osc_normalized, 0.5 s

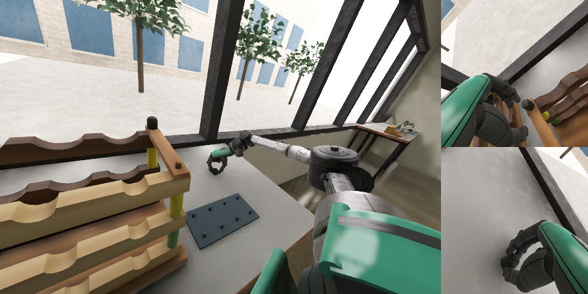R 531 -575 781, 0 0 -100, 89 45 0, 18, tips 15 29 124, 24 62 125, 6 62 125, -10 40 62, -21 40 56. L 574 78 1140, 0 0 -100, -95 32 0, 40, tips 15 -19 124, 23 -74 125, 6 -74 125, -10 -40 66, -22 -39 59. Base. Head -50 17. Camera 177 -72 1215, 52 -73 -45, -74 -64 19

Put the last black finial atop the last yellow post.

[-0.045, 0.083, 0.176, 0.001, 0.001, 0.090, 0.94, 0.000, 0.010, -0.001, 0.001, -0.006, -0.002, 0.000, 0.000, 0.000, 0.001, 0.006, -0.021, -0.005, 0.005, -0.023, 0.000, 0.000, 0.000, 0.000, 0.000, 0.000, 0.17, 0.000, 0.000, 0.000, 0.000, 0.000, 0.000, 0.000, 0.000, 0.000, 0.000, 0.000, 0.000, 0.000, 0.000, 0.000, 0.000, 0.000, 0.000, 0.000, 0.000]
